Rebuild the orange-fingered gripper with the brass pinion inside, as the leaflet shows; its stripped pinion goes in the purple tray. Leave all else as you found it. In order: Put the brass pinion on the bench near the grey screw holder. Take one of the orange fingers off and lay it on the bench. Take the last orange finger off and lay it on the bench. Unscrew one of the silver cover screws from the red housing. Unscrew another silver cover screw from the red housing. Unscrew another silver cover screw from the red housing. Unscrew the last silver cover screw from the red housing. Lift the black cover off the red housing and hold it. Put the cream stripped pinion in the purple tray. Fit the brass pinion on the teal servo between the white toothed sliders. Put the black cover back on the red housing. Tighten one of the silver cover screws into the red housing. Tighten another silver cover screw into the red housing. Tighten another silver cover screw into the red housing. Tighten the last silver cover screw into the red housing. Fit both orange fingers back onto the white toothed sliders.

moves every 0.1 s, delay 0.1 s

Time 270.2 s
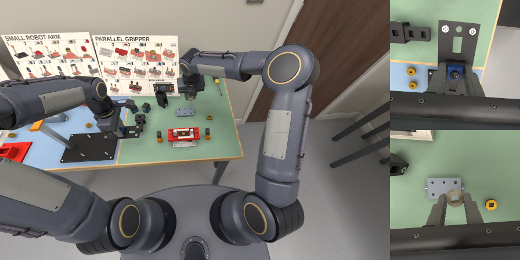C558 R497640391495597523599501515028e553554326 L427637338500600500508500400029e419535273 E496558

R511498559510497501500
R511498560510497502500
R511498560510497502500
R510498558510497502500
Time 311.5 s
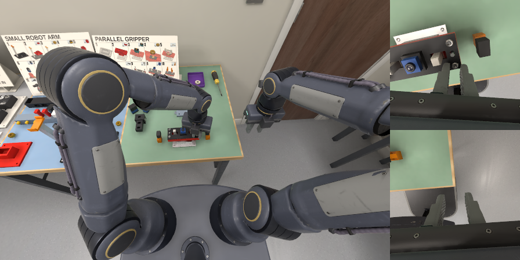C559 R557631330500600500600500507032e579536264 L504654338500600500599500488016e462543297 E496558

L502499500500442500500
L502499501501442500500
L502499501501441500500
L501499501500446499500
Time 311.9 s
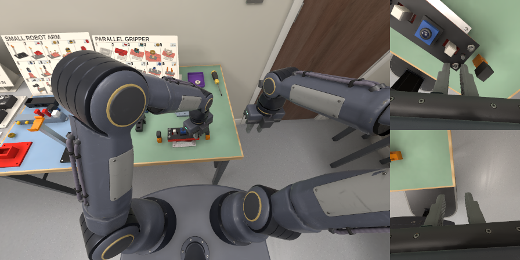C559 R557631330500600500600500507032e579536264 L505654338500600500574500567016e470543291 E496558

L500499501500465499500
hold
hold
hold
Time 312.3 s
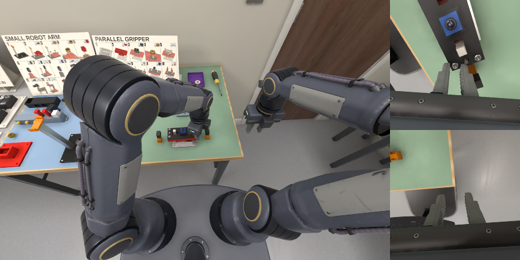C559 R557631330500600500600500507032e579536264 L505654339500600500540500592016e475543288 E496558

L500500499500500500490
hold
hold
L499499499
hold
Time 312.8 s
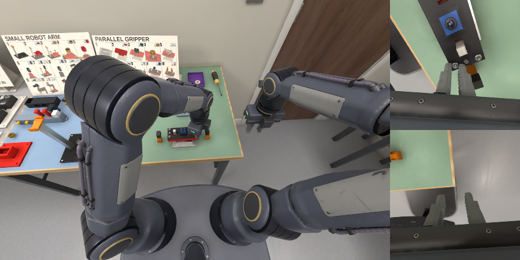C559 R557631330500600500600500507032e579536264 L505654339500600500540500592010e476543289 E496558

hold
L499499499500513500500
L498499498501536500500
L498499497501553500500
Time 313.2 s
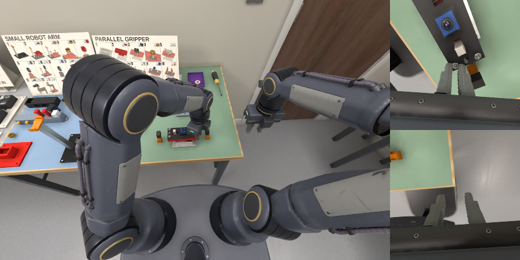C559 R557631330500600500600500507032e579536264 L505654338500600500552500585009e475543289 E496558

L497499497500559500500
L497499498500558500500
L497499499500558500500
L497499499500559500500
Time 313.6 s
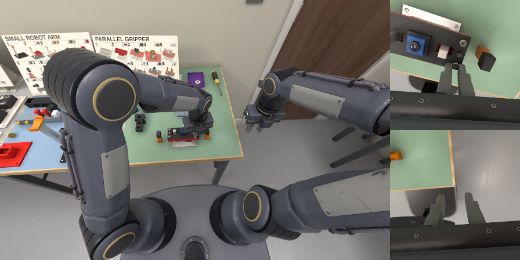C559 R557631330500600500600500507032e579536264 L504654338500600500599500517009e466543293 E496558

L497499500500559500500
L497499501500558500500
L497499501500559500500
L498499501500546500500
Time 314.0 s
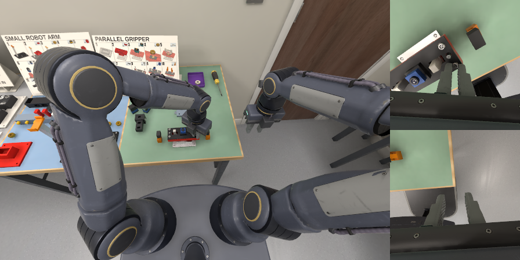C559 R557631330500600500600500507032e579536264 L503654338500600500583500445009e458544299 E496558

L499499500500522500500
hold
hold
L500499499500500500510
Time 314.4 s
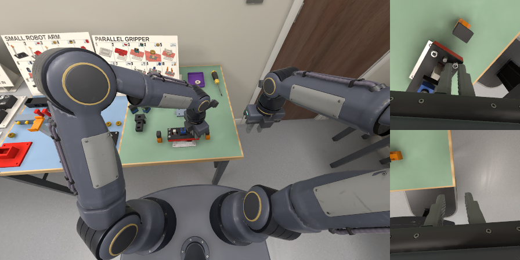C559 R557631330500600500600500507032e579536264 L503654338500600500553500415009e455546301 E496558

L500499499500500500507
hold
hold
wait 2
L499500499500496499500
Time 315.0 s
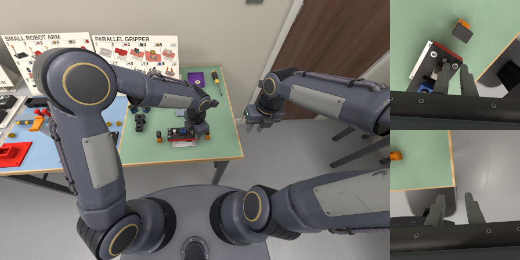C559 R557631330500600500600500507032e579536264 L503654338500600500553500415016e455546301 E496558

L500500498500476499500
L501499497500454500500
L502499497500443501500
L502499498500442500500
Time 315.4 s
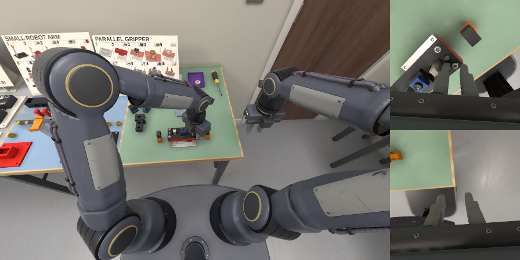C559 R557631330500600500600500507032e579536264 L503654338500600500579500439016e457545299 E496558

L503500499500442500500
L502500499500442500500
L502499500500441500500
L502499501501441500500
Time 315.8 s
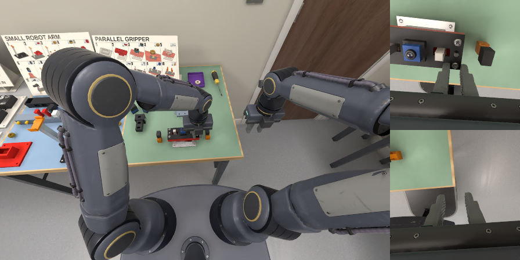C559 R557631330500600500600500507032e579536264 L504654338500600500598500519016e466543294 E496558

L502499501501442500500
L502499501500445500500
L501499501500466499500
L499500500500487500500
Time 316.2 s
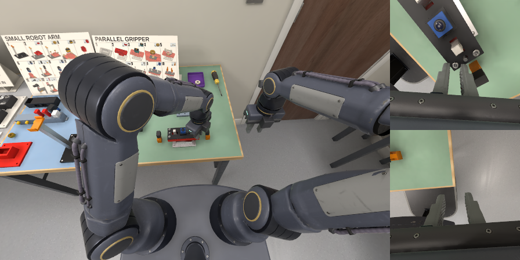C559 R557631330500600500600500507032e579536264 L505654338500600500551500586016e474543289 E496558

hold
hold
L500499499500500500490
hold
hold
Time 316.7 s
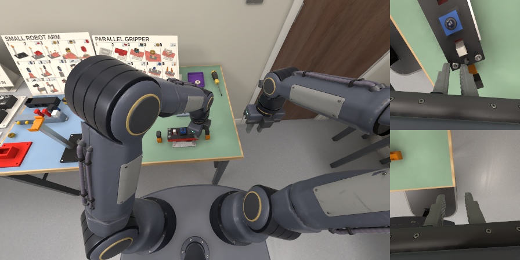C559 R557631330500600500600500507032e579536264 L505654339500600500540500592016e476543289 E496558

hold
hold
hold
L499500499501504499500
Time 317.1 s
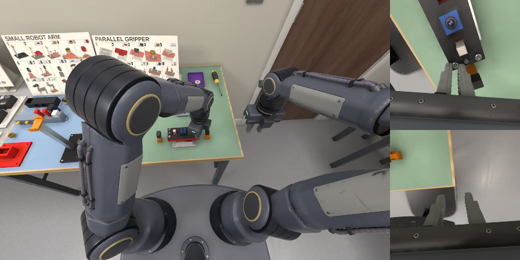C559 R557631330500600500600500507032e579536264 L505654339500600500540500592009e476543289 E496558

L498500498501524499500
L498500498500546500500
L497500497500557500500
L496500498500558500500
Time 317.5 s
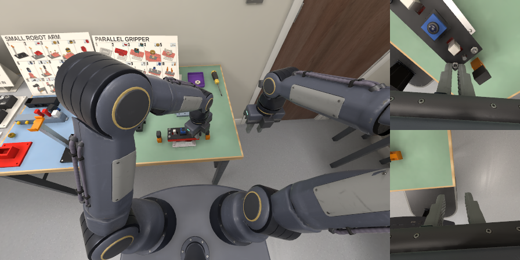C559 R557631330500600500600500507032e579536264 L505654338500600500576500565009e472543291 E496558

L496500499500559500500
L496500499500560500500
L497500500500558500500
L497500501500559500500
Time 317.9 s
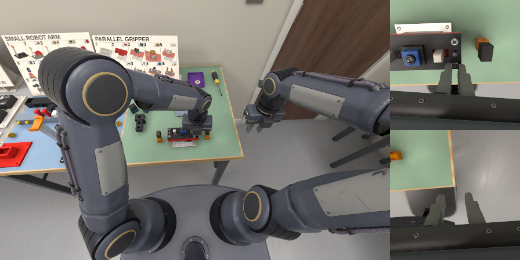C559 R557631331500600500600500507032e579536264 L504654338500600500599500484009e463543296 E496558

L497500501500559500500
L498500502501555499500
L499500501501535499500
L500500500500512500500
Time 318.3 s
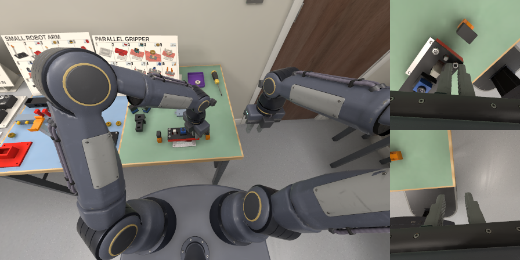C559 R557631330500600500600500507032e579536264 L503654338500600500557500418009e455545301 E496558

hold
hold
L500500500500499500507
hold
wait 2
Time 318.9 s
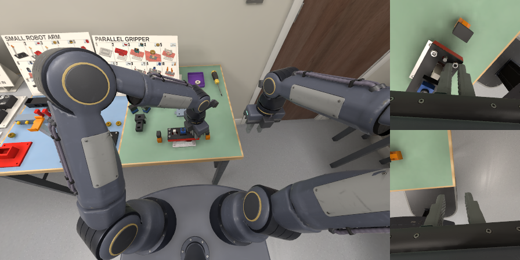C559 R557631330500600500600500507032e579536264 L502654338500600500553500415009e454546302 E496558

hold
hold
R499499499 L500499498501496500500
L501499497501476500500
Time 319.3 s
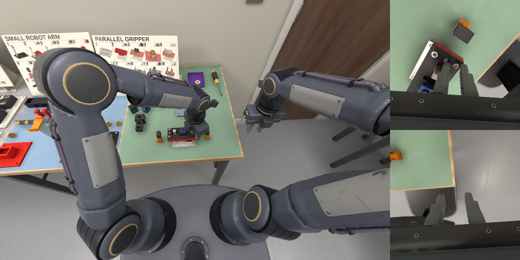C559 R557631330500600500600500507032e579536264 L503654339500600500554500416016e454546302 E496558

L501499497500454500500
L502499497500444499500
L502500498500443499500
L502500498500442500500
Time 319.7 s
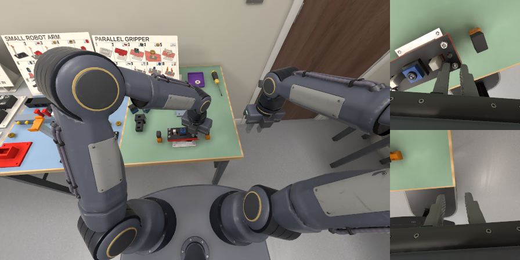C559 R557631330500600500600500507032e579536264 L504654338500600500594500466016e459544298 E496558

L502499499500442500500
L503499500500441500500
L502499501500442500500
L502499501500442500500
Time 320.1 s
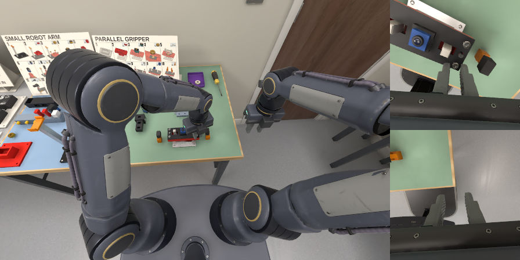C559 R557631330500600500600500507032e579536264 L505654338500600500587500550016e468543293 E496558

L501499501500446499500
L500500501500465500500
L500500500500487500500
hold
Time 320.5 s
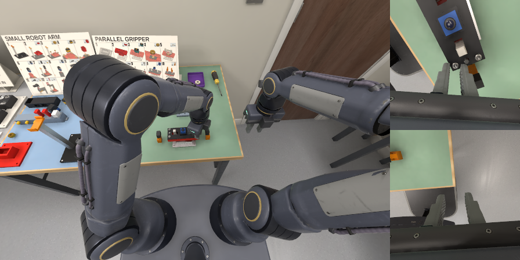C559 R557631330500600500600500507032e579536264 L505654339500600500540500591016e475543289 E496558

L499499499
L499499499501501500490
hold
hold
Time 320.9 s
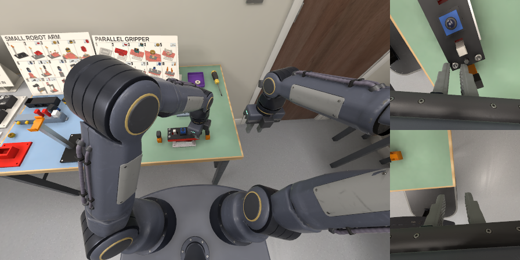C559 R557631330500600500600500507032e579536264 L505654339500600500540500592016e475543289 E496558

hold
hold
hold
L499500499500504500500
L498500498500524500500
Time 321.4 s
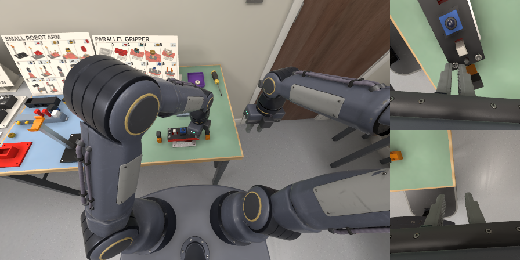C559 R557631330500600500600500507032e579536264 L505654339500600500540500592010e475543289 E496558

L497500497500546500500
L496500497500556500500
L496500497500558500500
L496500498500559500500
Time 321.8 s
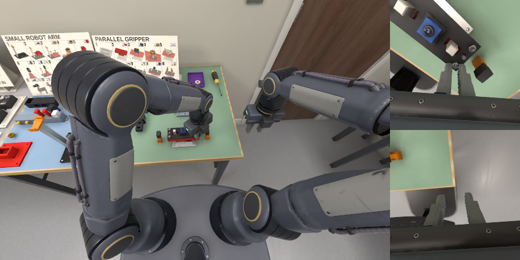C559 R557631331500600500600500507032e579536264 L505654338500600500582500557010e469542292 E496558

L496500499500558500500
L496500500500559500500
L496500500500559500500
L497500501500559500500
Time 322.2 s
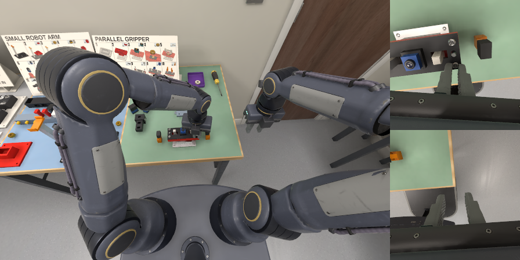C559 R557631330500600500600500507032e579536264 L503654338500600500597500474010e461544297 E496558

L497500501500554501500
L498500500500534500500
L499500500500513500500
hold
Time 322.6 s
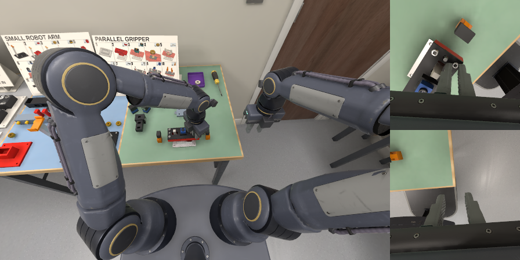C559 R557631330500600500600500507032e579536264 L503654338500600500555500416010e454546302 E496558

hold
L500500499501499500510
L500500499501500500506
L499499499500500500500
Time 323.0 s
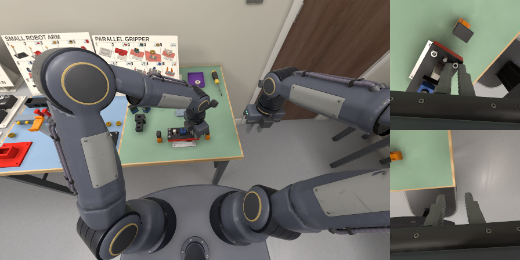C559 R557631330500600500600500507032e579536264 L503654338500600500553500415010e454546302 E496558

hold
L500499499500496500500
L501500498500476500500
L501500497500454500500
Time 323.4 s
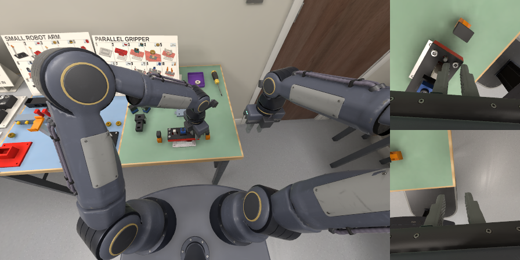C559 R557631330500600500600500507032e579536264 L502654338500600500555500416016e454546301 E496558

L502499497500444500500
L502499498500442500500
L503499499500442500500
L503499500501441500500
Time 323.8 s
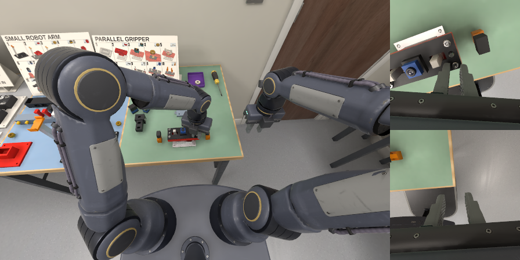C559 R557631330500600500600500507032e579536264 L503654338500600500597500477016e461544297 E496558

L502499500501442500500
L502499500500442499500
L502500501500441499500
L501500502500445500500
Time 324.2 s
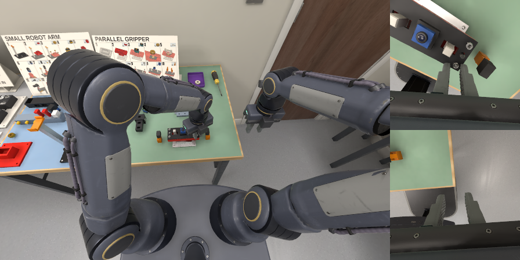C559 R557631330500600500600500507032e579536264 L505654338500600500581500559016e469542292 E496558

L500499501500466500500
L500499499500488500500
hold
hold
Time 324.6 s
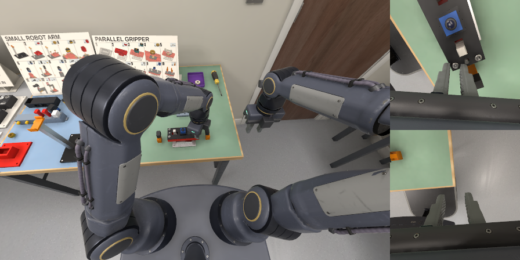C559 R557631330500600500600500507032e579536264 L505654339500600500540500592016e475543289 E496558

L499500499501501500491
hold
L499499499500500500500
hold
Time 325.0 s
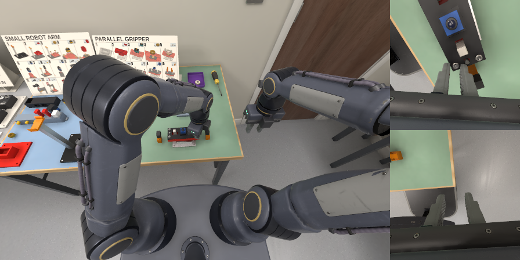C559 R557631330500600500600500507032e579536264 L505654338500600501540499591016e475543289 E496558

hold
hold
L499500499500504500500
L498500498500524500500
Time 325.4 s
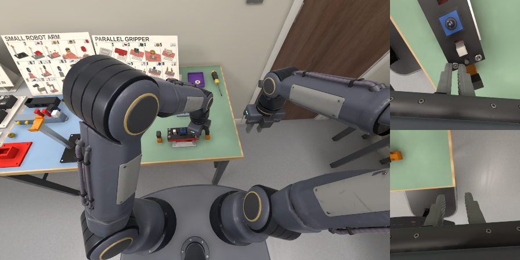C559 R557631330500600500600500507032e579536264 L505654339500600500540500592009e475543289 E496558

L497500497500546500500
L497500497500556500500
L496500498500558500500
L496500498500559500500
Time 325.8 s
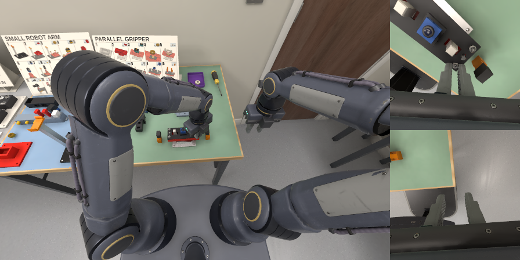C559 R557631330500600500600500507032e579536264 L505654338500600501582500557009e469542292 E496558

L496500499500559500500
L496500499500558501500
L496500500500558501500
L496500501500559500500
